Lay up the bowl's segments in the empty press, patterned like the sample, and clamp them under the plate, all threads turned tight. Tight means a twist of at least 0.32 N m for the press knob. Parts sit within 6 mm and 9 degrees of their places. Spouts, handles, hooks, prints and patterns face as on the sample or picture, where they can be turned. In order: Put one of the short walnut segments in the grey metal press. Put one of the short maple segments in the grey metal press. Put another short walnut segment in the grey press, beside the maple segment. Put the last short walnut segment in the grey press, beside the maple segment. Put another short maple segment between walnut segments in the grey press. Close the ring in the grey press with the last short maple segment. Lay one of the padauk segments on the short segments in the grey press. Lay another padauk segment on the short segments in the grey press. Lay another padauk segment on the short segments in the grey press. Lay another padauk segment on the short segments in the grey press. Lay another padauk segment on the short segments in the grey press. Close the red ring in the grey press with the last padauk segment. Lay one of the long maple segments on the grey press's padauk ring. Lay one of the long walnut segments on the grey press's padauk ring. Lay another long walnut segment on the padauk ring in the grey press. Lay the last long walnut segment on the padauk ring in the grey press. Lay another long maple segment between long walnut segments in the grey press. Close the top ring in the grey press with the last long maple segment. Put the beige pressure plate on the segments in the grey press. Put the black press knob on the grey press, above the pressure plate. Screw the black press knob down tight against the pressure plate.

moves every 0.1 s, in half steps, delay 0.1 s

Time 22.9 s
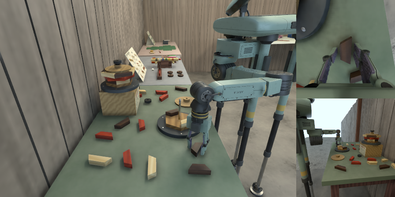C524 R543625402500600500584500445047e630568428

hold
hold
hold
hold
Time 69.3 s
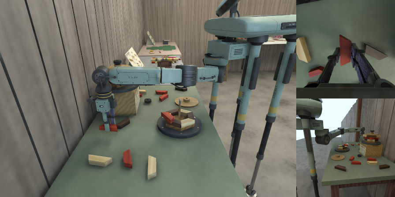C524 R452612431499600499521501598029e542558438

R601476505502494499500
R601480505501494497500
R603482506
R603482506501496497500
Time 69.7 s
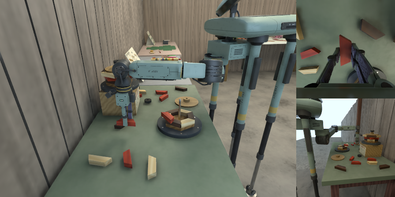C524 R473607433499600499517501598029e564552429

R605484505502494499500
R604484504504494499500
R602486504503496497500
R602488504501496497500
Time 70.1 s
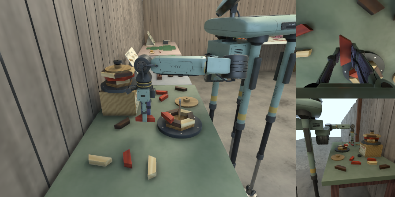C524 R496604433499600500514500599029e586548426

R605490505501494497500
R605492505
R605494505502496499500
R601498505502494499500
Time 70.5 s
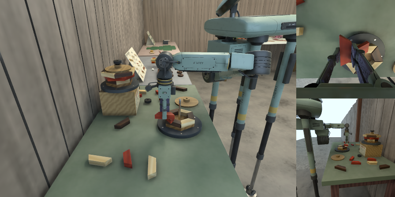C524 R518602435499600500510500599029e609546427

R583508502
R560516503499498498500
R532512502499498498500
hold
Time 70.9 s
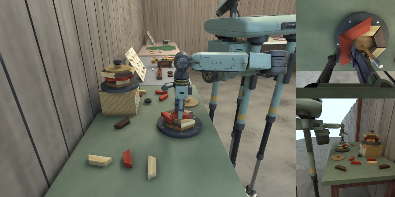C524 R532604435500600499508501600029e622547430

hold
hold
R500518500
R500534500
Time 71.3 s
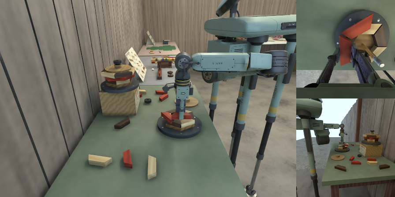C524 R532606435500600500507500600029e622548430

R500534500
R500524500
hold
R500504500
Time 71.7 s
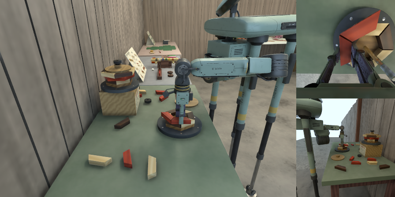C524 R532611435500600500507500600029e622550429

hold
R500502500
R500502500500500500518
hold
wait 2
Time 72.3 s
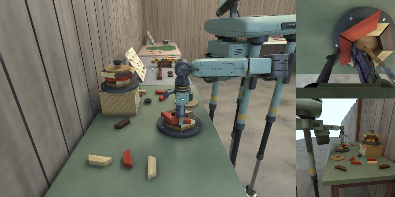C524 R532611435500600500507500600043e622550429

hold
hold
R500496500
R500474500
R497454497500502500500
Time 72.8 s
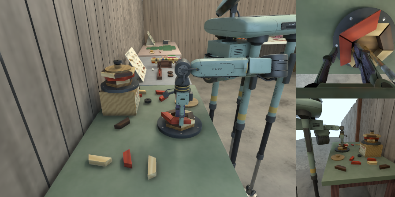C524 R532610435500600500507500600047e622549430

R480456485500514500500
R461470471500526500500
R445488461500534500500
R439500457500536500500
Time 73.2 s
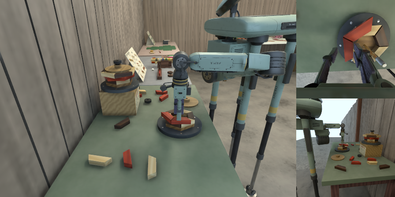C524 R526602431500600500521500598047e614549427

R439506455500536500500
R438508453498536501500
R439510455498536501500
R441512454498536501500
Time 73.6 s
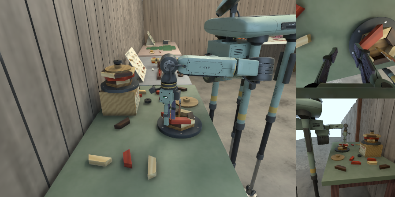C524 R513603421500600500547499589047e600553424

R441514454498536501500
R438516453499538503500
R436516454499538503500
R439516455498536501500
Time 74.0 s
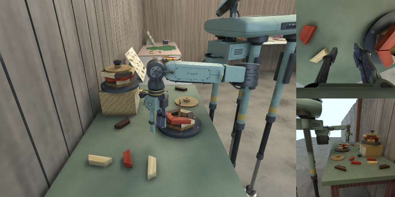C524 R500606411500600501569499572047e586557422

R439518455498536501500
R441518454498536501500
R441520454498536501500
R439522457499536503500
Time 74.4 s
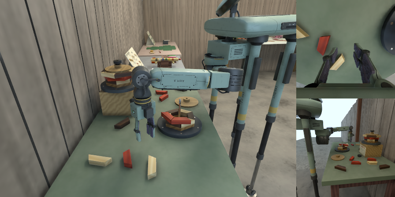C524 R486610401501600501586499551047e571561424

R439526457499538503500
R444528457498536501500
R455530466496530501500
R471528476496522501500
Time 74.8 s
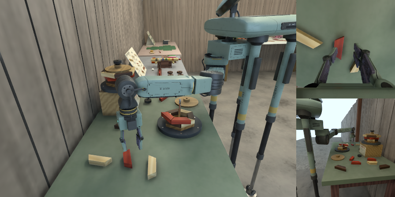C524 R474615393501600501597499526047e554565430

R485516486498512501500
hold
R500500500
R500500500499500503500
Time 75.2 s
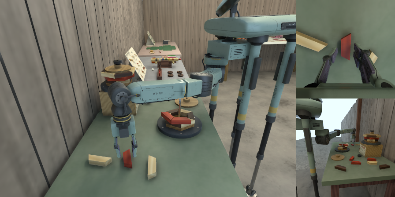C524 R471619390501600500598499518047e551567431

hold
R502500499500500500500
R500502500
R500516500
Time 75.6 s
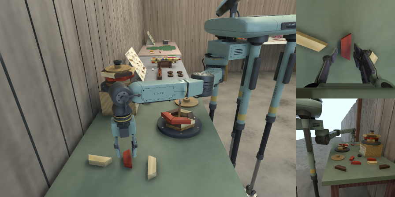C524 R471619390500600500598500518047e552567431

R500532500
R500534500
R500524500
R500512500
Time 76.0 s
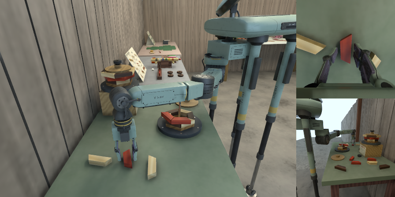C524 R471624390500600500598500518047e552570430

hold
hold
hold
R500498500500500500474
hold
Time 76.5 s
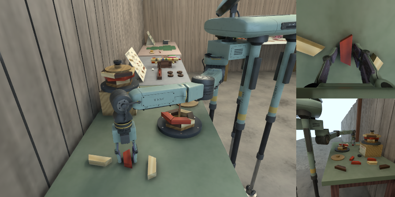C524 R471625390500600500598500518047e552570430

hold
hold
hold
hold
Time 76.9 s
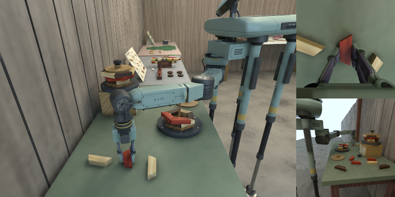C524 R471625390500600500598500518030e552570430

hold
hold
R500486500
R500460500
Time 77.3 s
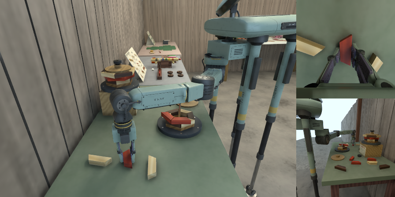C524 R471625390500600500598500518029e552569430

R514448512500504500500
R543458534500514500500
R566466548500520500500
R579466554502524499500
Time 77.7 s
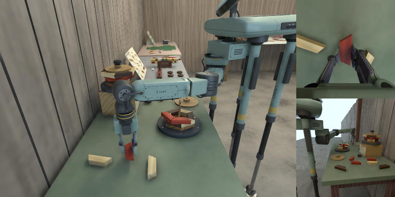C524 R477616395500600499599500512029e565564425

R579466554504524499500
R581468555504524499500
R583470555502524499500
R583472555502526499500
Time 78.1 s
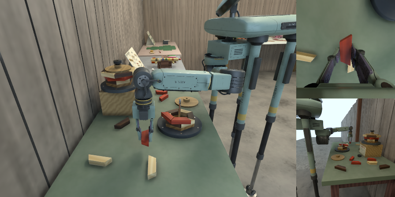C524 R494609407499600499600501494029e586560422

R586476556501526497500
R586480556503524497500
R586484556502524499500
R586488558502526499500
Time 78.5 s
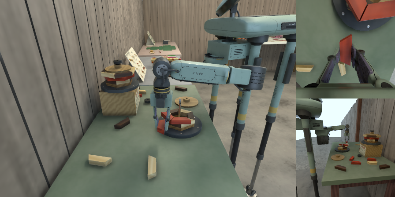C524 R512604418500600499597500476029e604558423

R587490560501526497500
R585494559503524497500e582478526
R585498559504524499500e582476532
R583500561502524499500
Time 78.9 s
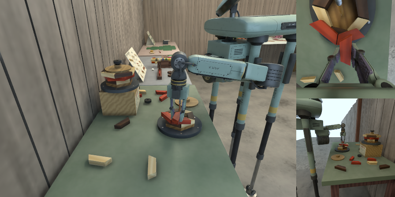C524 R531602431500600499591500458029e623555428

R574508553502522499500
R561516543502518499500
R539514529502512499500
R517506513501506497500
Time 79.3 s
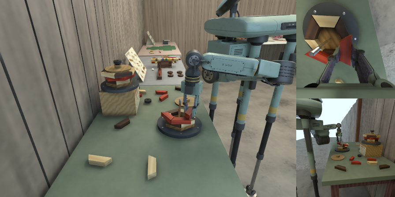C524 R546604442499600499584500445029e635559432

hold
hold
hold
R499518498
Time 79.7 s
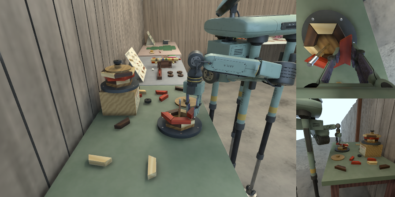C524 R547604442500600500583500444029e635559432

R499534498
R500534500
R500522500
R500512500
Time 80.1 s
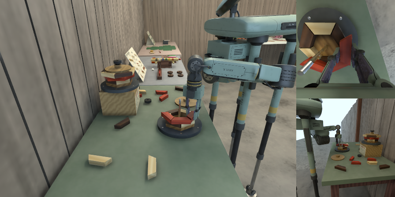C524 R547610442500600500583500444029e635563431

hold
hold
R500504500501500502518
hold
hold
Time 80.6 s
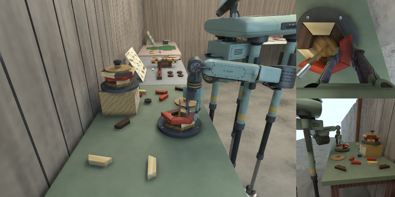C524 R547611442500600500583500444031e636563432

hold
hold
hold
R500486500
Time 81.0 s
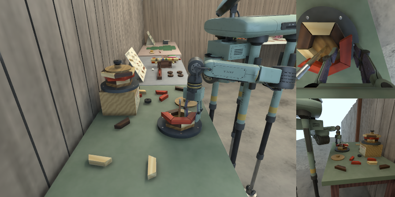C524 R547611442500600500583500444048e636563432

R500462500
R504444507
R511440520500502500500
R508450544e499462511
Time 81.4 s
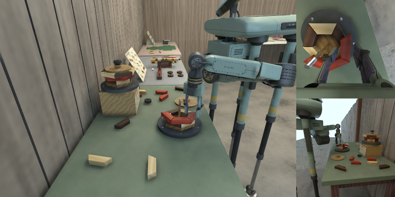C524 R547602443499600500583500444047e636558433

R495470575e480458504
R483490596499502498500e465458495
R478500600e450462489
R475506603502502499500e439460488
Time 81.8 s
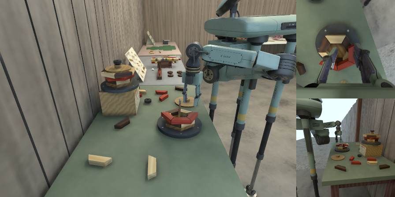C524 R546597460500600499582499443047e629549433

R470512602e426462486
R467516599503502501500e406484476
R465518600e382506467
R465522598503502501500e367510474
